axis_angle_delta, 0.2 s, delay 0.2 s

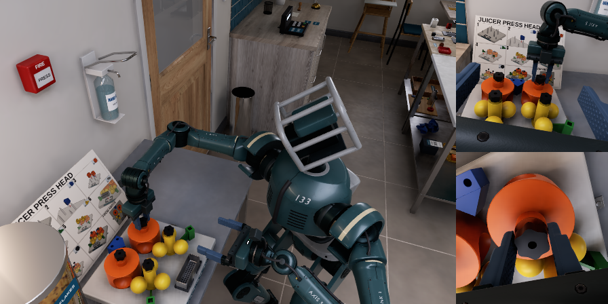R 499 -289 137, -2 -1 -100, -90 -44 2, 35. L 399 -3 302, 48 -87 -7, -87 -48 -7, 110. Base. Camera 741 500 1078, -47 -63 -62, -82 57 4

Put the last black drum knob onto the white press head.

right position: 0.0 0.0 -0.1; rotation: -0.03 -0.01 -1.00 54.9; gripper: 0.0
left position: 0.1 0.0 0.0
base: 0.0 0.0 0.0
